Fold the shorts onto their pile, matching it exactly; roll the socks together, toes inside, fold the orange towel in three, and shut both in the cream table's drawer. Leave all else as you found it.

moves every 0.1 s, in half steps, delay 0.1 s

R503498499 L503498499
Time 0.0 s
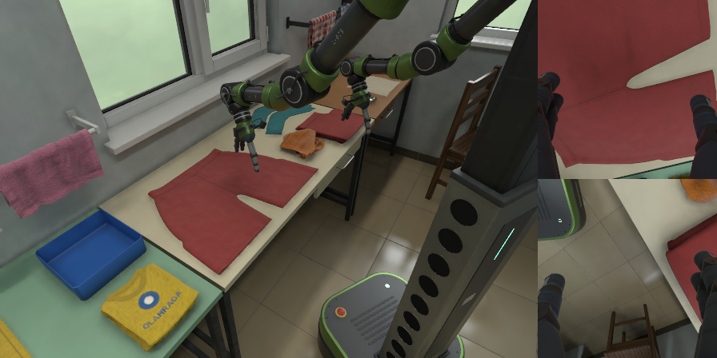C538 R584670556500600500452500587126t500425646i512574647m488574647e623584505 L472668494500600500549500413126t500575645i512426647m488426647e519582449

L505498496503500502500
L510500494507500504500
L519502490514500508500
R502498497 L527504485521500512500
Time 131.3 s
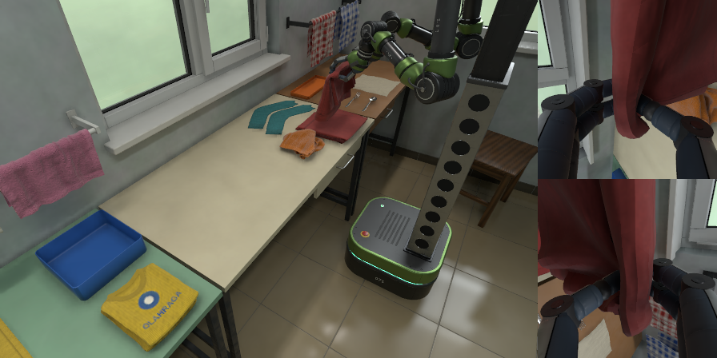C538 R589631635432558545452418532006t500491641i512514646m488515646e701606610 L562629595432558545548582468004t500509641i512487646m488488645e628606501

hold
hold
R495498504 L496500502
R490500510 L489500507
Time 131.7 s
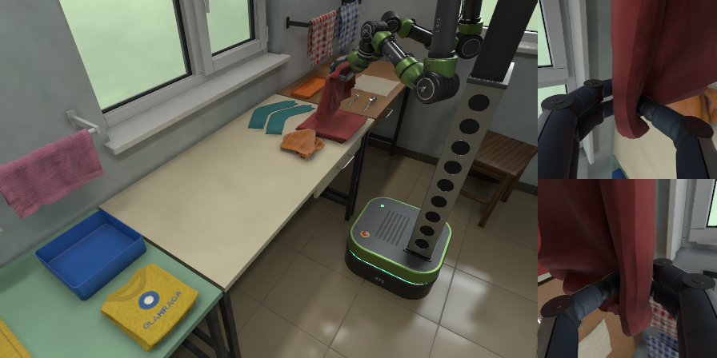C538 R589631635432558545452418532006t500491641i512514646m488515646e701606610 L562629595432558545548582468004t500509641i512487646m488488645e628606501

R481500517 L479500516
R474500522 L472498521
R466500527 L467500525
R463502527 L463502527
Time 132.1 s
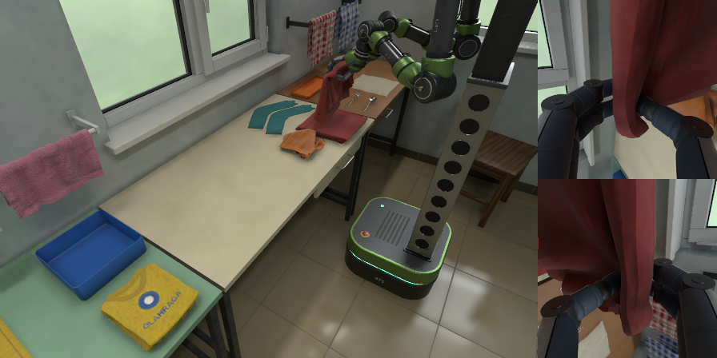C538 R585631637432558545452418532006t500491641i512514646m488515646e698607610 L559629598432558545548582468004t500509641i512487646m488488645e627607505

R465502528 L463502527
R466502527 L464502526
R466504527 L468504523
R467504525 L468504523
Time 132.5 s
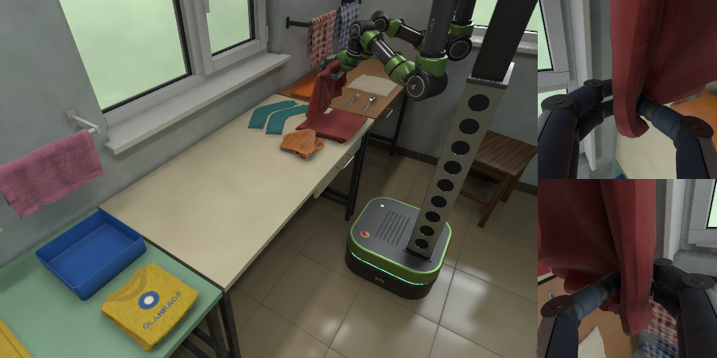C538 R578632643432558545452418532006t500491641i512514646m488515646e690608610 L552630603432558545548581468004t500509641i512487646m488488645e624608512

R470506524 L469504522502500501500
R471506523 L469506522
R470510520 L470508520
R470512520 L471512518
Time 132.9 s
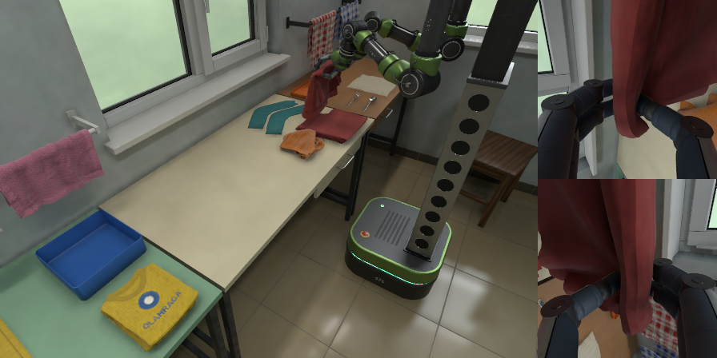C538 R571633648432558545452418532006t500491641i512514646m488515646e682608611 L545631608432558545548582468004t500509641i512487646m488488645e620608519

R470518520 L471518518
R472526521500500500500 L471524518498500499500
R473532519 L474530517
R477536517498500499500 L478536515
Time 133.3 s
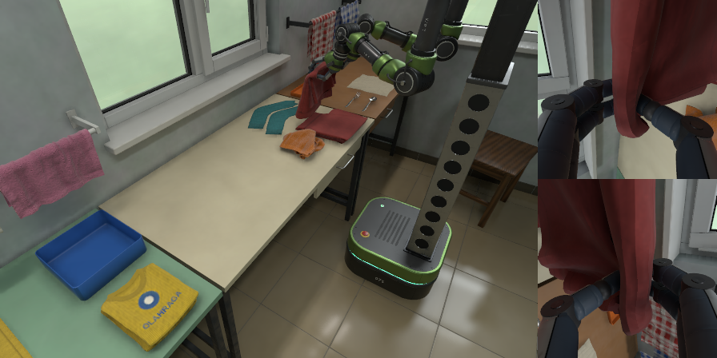C538 R566637651432558545452418532006t500491641i512514646m488515646e678608612 L540635611432558545548582468004t500509641i512487646m488488645e617608522

R485538510 L485538510
R495538504 L494538503
R504540498 L504538498500500500500
R511540493 L512542491
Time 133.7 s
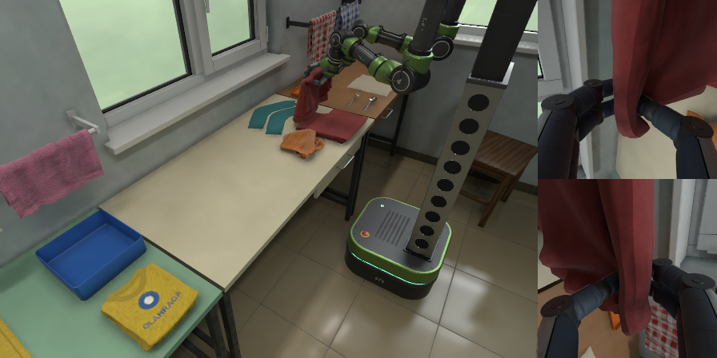C538 R563645654433559545451419533006t500491641i512514646m488515646e675608613 L537643614432558545549581468004t500509641i512487646m488488645e616608524

R515540490 L516542488
R517538491 L519542488
R518538489502500501500 L520540486
R519538488 L520540486
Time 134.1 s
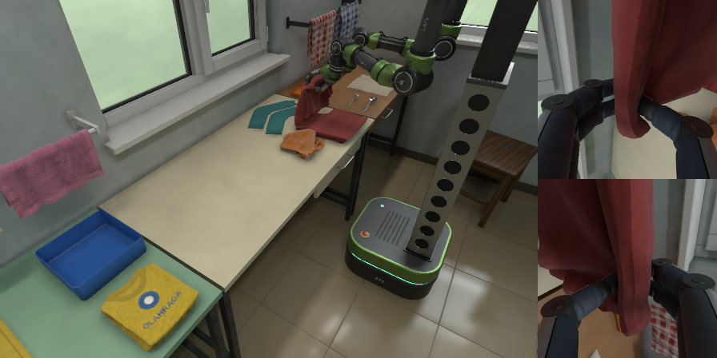C538 R565652652432559545451419533006t500491641i512514646m488515646e678608612 L539650612432559545549581468004t500509641i512487646m488488645e618608521

R519538488 L520538486502500501500
R521536487501500503500 L522536485
R524534486502500504500 L523536483502500504500
R525534484 L523534483
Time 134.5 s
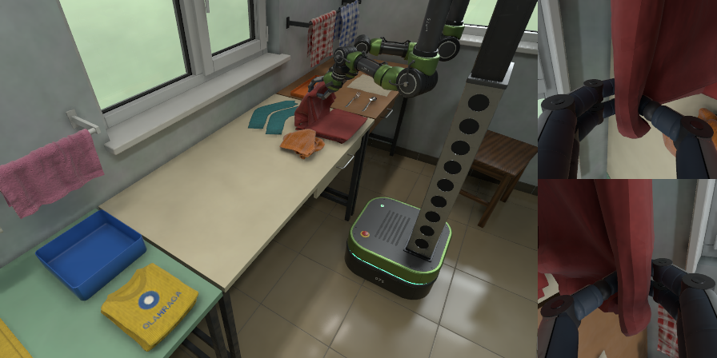C538 R567658650432558545452418532006t500491641i512514646m488515646e681608611 L542657610432558545549581468004t500509641i512487646m488488645e620608519

R522530485 L524534482
R521528487 L523530483
R518520489501500503500 L519524488501500503500
R514514492 L515516490
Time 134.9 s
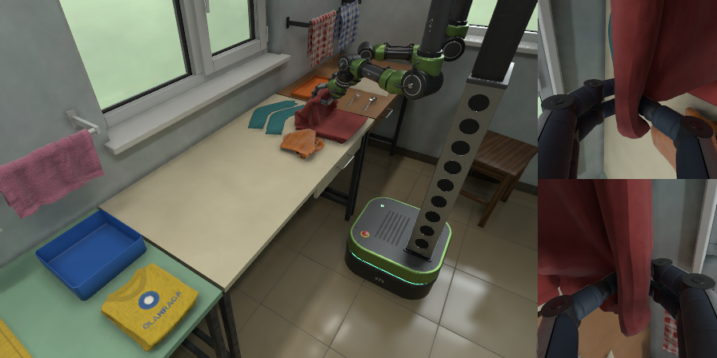C538 R571664648432557546453418531006t500491641i512514646m488515646e685608610 L546663607431557546547582469004t500509641i512487646m488488645e622608515

R510508494 L508508493
hold
hold
hold
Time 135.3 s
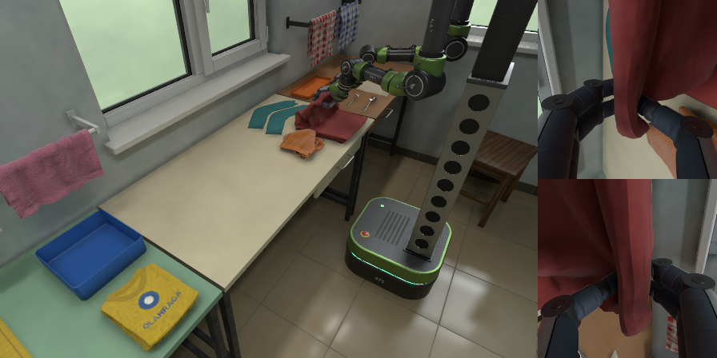C538 R573667647431556546454417531006t500491641i512514646m488515646e687608610 L548665606431556546547583469004t500509641i512487646m488488645e623608513

R506498497 L506498497
R511498493 L511500493
R519500488502500501500 L519502488
R522502485 L523502483502500501500
R528504484 L528504479
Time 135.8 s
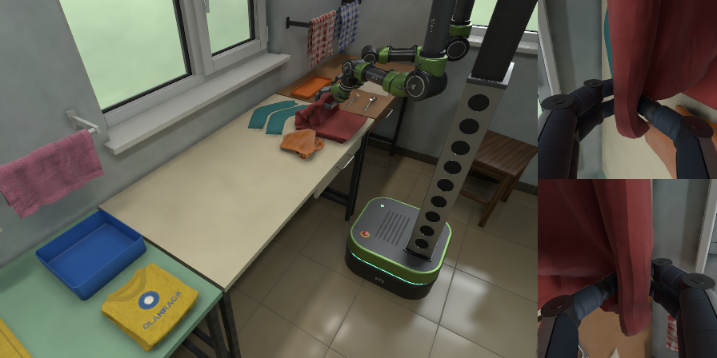C538 R575667645431556546454417531006t500491641i512514646m488515646e689608610 L550666605431556546547583469004t500509641i512487646m488488645e624608512

R529506482501500503500 L531506478
R530508480 L531510478501500503500
R530510480 L530512480
R529510482502500501500 L528514479
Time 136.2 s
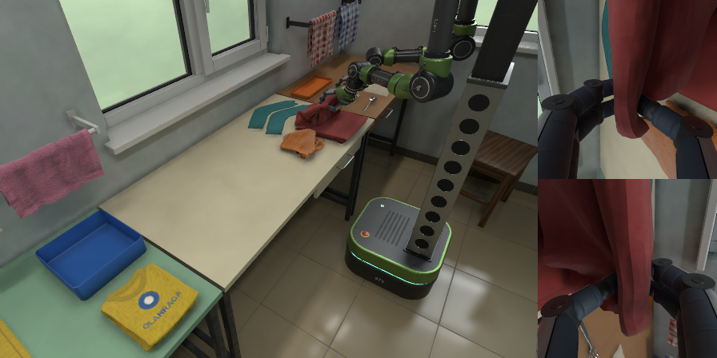C538 R580668642430555546454416531006t500491641i512514646m488515646e694607609 L555667601430555546546584470004t500509641i512487646m488488645e626607507

R528512484503500502500 L527514481502500501500
R526514483502500504500 L527516481502500504500
R526518483502500504500 L526518483
R526520483m500481491 L526520483
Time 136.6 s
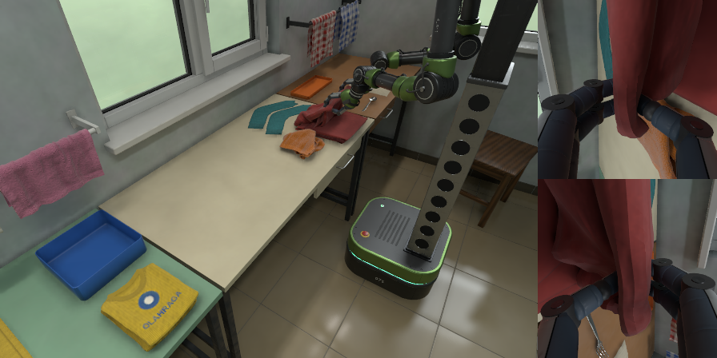C538 R585671639430553547456415529006t500491641i512514646m488515646e700606610 L561671598429553547544585471004t500509641i512487646m488488645e628606501

R525522484502500504500 L524522482502500504500
R524524486 L523524483m500517492
R524526486502500504500 L523528483
R521526487 L522528485501500503500
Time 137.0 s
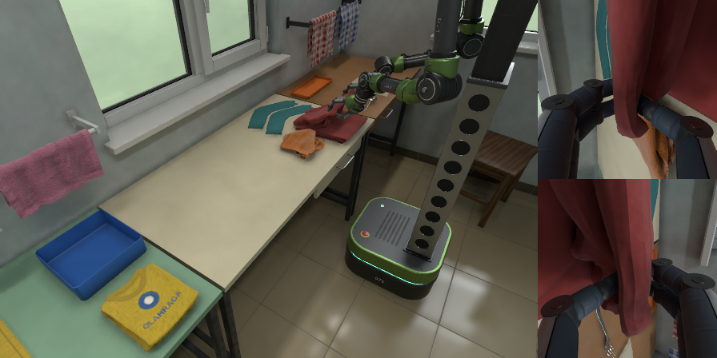C538 R589675636429551548457414528006t500491641i512514646m488515646e703606610 L565675595429552547543586472004t500509641i512487646m488488645e629605498

R519526488501500503500 L520526486
R515522490501500503500 L515522490502500501500
R511516493 L509516492502502501500
R506510497
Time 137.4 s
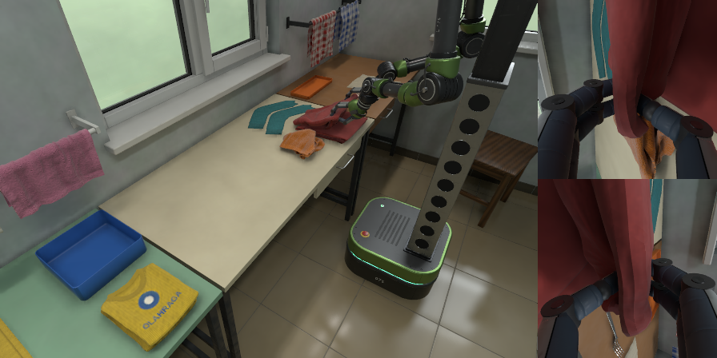C538 R592680634428550548458414528006t500491641i512514646m488515646e705605611 L568679593428550548542586472004t500508641i512487646m488488645e628605496

hold
hold
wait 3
R505500499502500501500 L504502498
R506504497 L507506495
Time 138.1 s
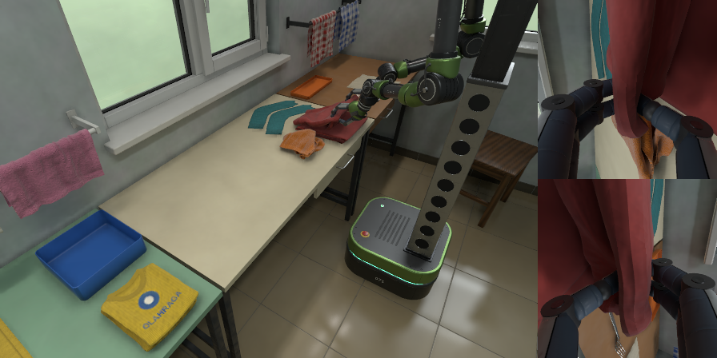C538 R592680634428550548458414528006t500491641i512514646m488515646e705605611 L568680593428550548542586472004t500508641i512487646m488488645e628605496

R511510493 L511510493501498503500
R514514492501500503500 L512514491
R518516489 L515516490501500503500
R518518489501500503500 L516518488
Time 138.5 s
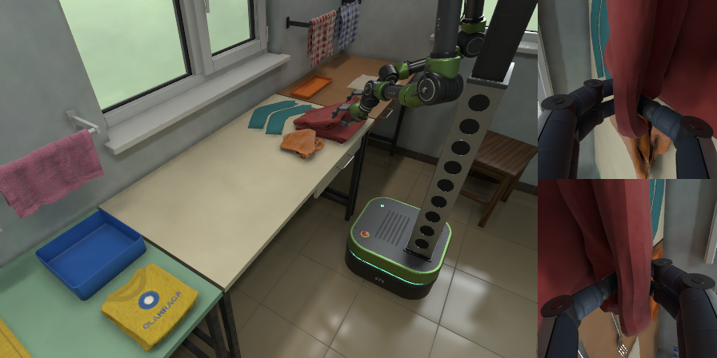C538 R593682633428550548459413527006t500491641i512514646m488515646e706605612 L569682592428549548541587473004t500508641i512487646m488488645e628605495

R518518489 L516520488503500502500
R520520489503500502500 L516522488
R520522489 L516522488501500503500
R518522489502500504500 L516522488501500503500
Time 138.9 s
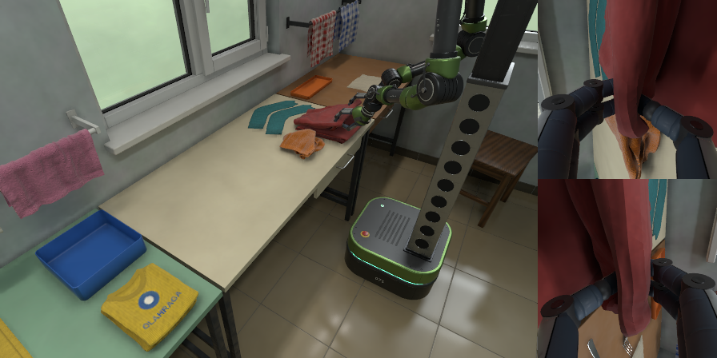C538 R596685631427548549460412527006t500491641i512514646m488515646e707605613 L572685590427548549540588474004t500508641i512487646m488488645e627604493

R518522489 L516522488
R517520491 L516522488
R518522489 L515522490
R517522491 L515522490
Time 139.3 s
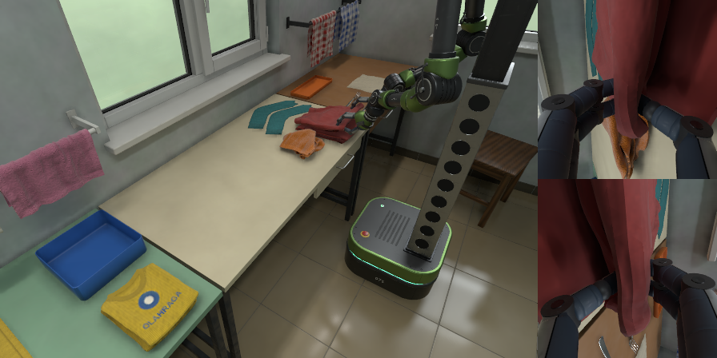C538 R600690629427547549461412526006t500491641i512514646m488515646e707604615 L575690588427547549539588474004t500508641i512487646m488488645e625604493

R515522490 L512522491
R513520494 L512520491
R510516494 L508516493
R509512496 L507512495
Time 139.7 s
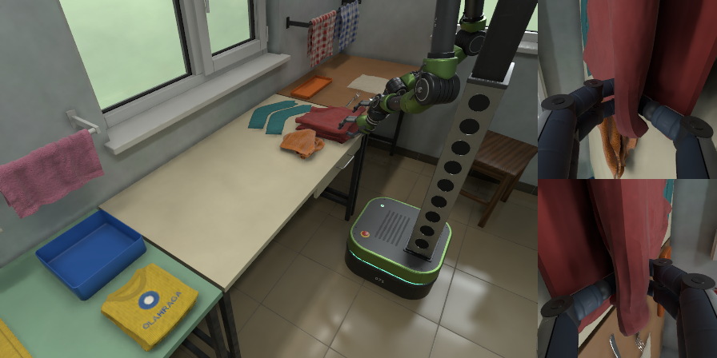C538 R602694627427547549461412526006t500491641i512514646m488515646e707605616 L577694586427547549539588474004t500508641i512487646m488488645e624604493

hold
hold
hold
hold
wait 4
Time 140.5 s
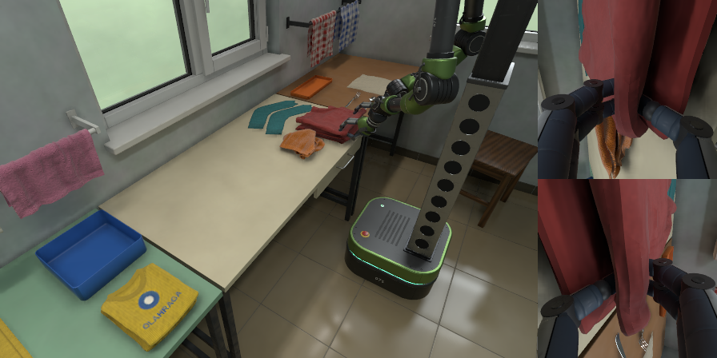C538 R603695627427547549461412526006t500491641i512514646m488515646e707605616 L578695586427547549539588474004t500508641i512487646m488488645e624605493

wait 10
R501500498 L502502497
hold
R502502497 L503502495
R503502495 L502500492
R504502493 L503502490
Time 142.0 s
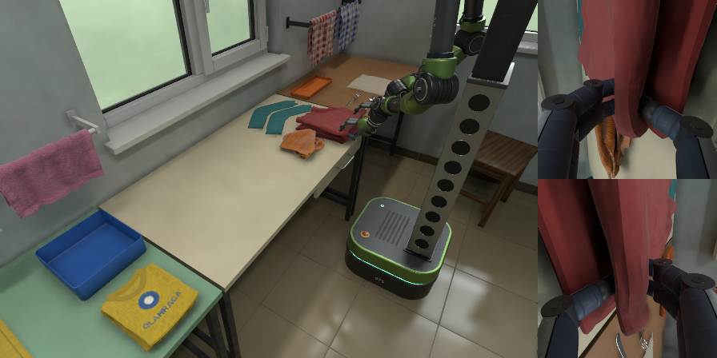C538 R603695626427547549461412526006t500491641i512514646m488515646e707605616 L578695586427547549539588474004t500508641i512487646m488488645e624604493

R504502493 L504502489
R504502493 L506502490
R501500494 L506502490
R500500496 L505502491
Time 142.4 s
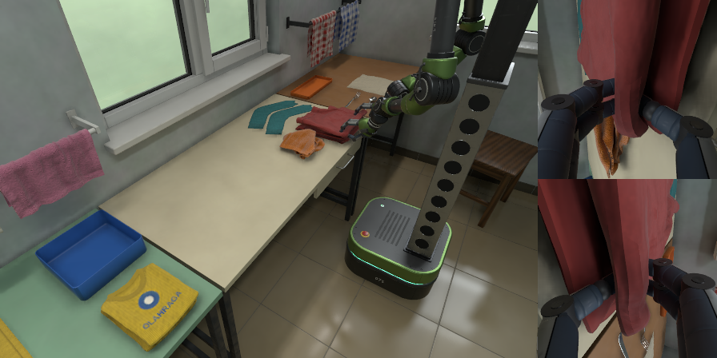C538 R603696625427547549461412526006t500491641i512514646m488515646e706605617 L579696584427547549539588474004t500508641i512487646m488488645e624604492

R500500496 L502502492
hold
hold
L502500497
hold
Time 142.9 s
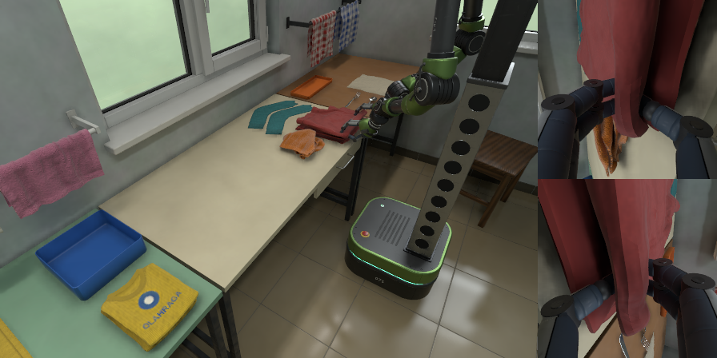C538 R603696625427547549461412526006t500491641i512514646m488515646e706605617 L579696584427547549539588474004t500508641i512487646m488488645e624604492

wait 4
L502500497501500503500
R502500501502500501500
R502500501502500504500t500516492i500482492m500482492 L502500497501500503500t500485493i500517493m500515494
Rt500514494i500484493m500484493 L499498497501500503500t500488495i500514494m500513495
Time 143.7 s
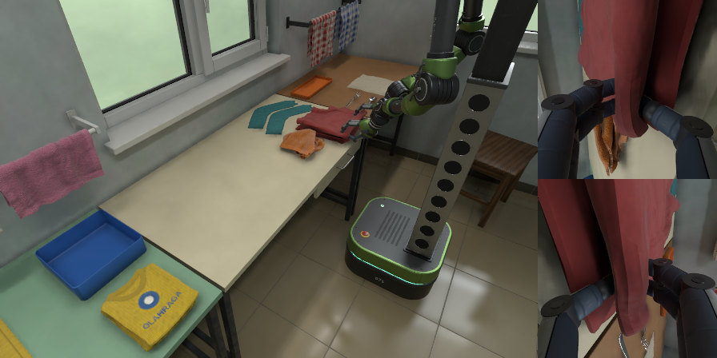C538 R603696625426546549461411526006t500491641i512514646m488515646e706605617 L579696584426546549538589474004t500508641i512487646m488488645e623604491

R501500498502500504500t500513495i500485494m500485494 L499500497502500504500t500489496i500513495m500512496
Rt500508497i500488495m500488495 L502500497t500493498i500510496m500508497
R503500499502500504500t500498502i500497499m500497499 L502500497502500504500t500503501i500501499m500500499
R502498501502500504500t500491503i500503500m500503500 L502498497502500504500t500510503i500496500m500495500
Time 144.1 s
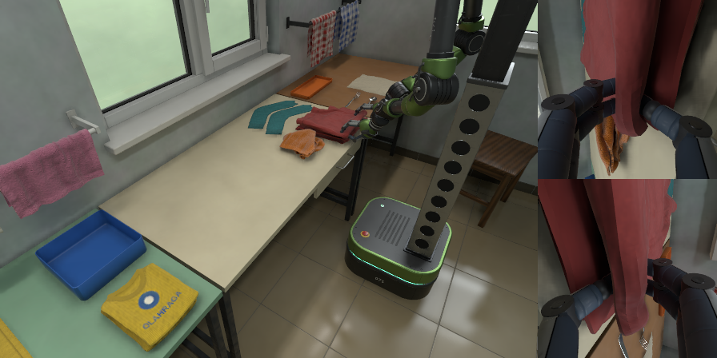C538 R603696625426544550463410524007t500490642i512514646m488515646e706605618 L579696583425544550537590475005t500509642i512487646m488487646e623604491

R503498499502500504500t500489503i500506500m500506500 L501498498502500504500t500511503i500494500m500494500
R501498498502500504500t500489502i500508501m500507501 L501498498502500504500t500512503i500492501m500492501
R501498498502500504500t500490502 L501498498502500504500t500510502
R503498499502500504500t500489501i500505500m500504500 L503498499t500511501i500495500m500495500
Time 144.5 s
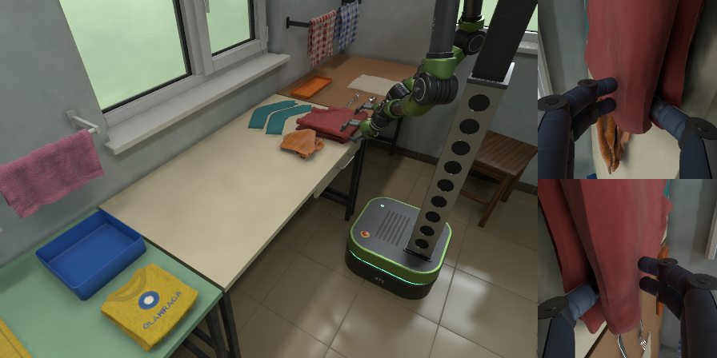C538 R604695624424541551466409523025t500479645i512521647m488521647e706605618 L580695583424541551534591477024t500521646i512480647m488479647e622604491

R506498497t500489501i500504500m500504500 L504498498502500504500t500510501
R510498494502500504500t500489500i500504500m500504500 L507498495t500511500i500496500m500496500
R514498492t500489500i500504500m500504500 L511498493t500511500i500496500m500496500
R519498488t500489500i500504500m500504500 L514498492501500503500t500511500i500495500m500495500
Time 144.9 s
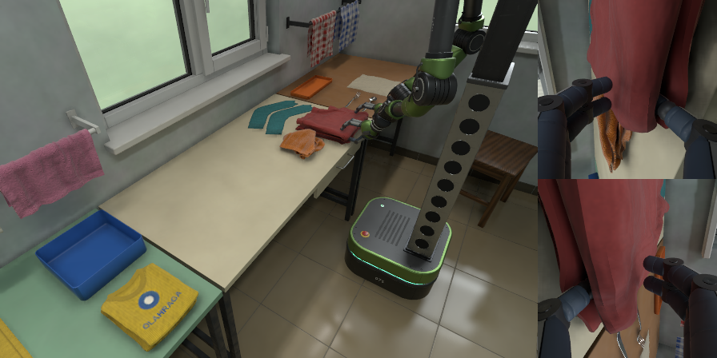C538 R605695624424539551468408522036t500472645i512525647m488525647e707604620 L581695582424539551533592478036t500529645i512475647m488475646e621604490

R522498485502500501500t500488500i500505500m500505500 L515496490t500511500i500495500m500495500
R523498483502500501500 L516496488501500503500t500510500i500496500m500496500
R525498484t500491500i500503500m500504500 L517496487502500501500t500510500i500496500m500497500
R525496484 L520498486502500501500m500498500
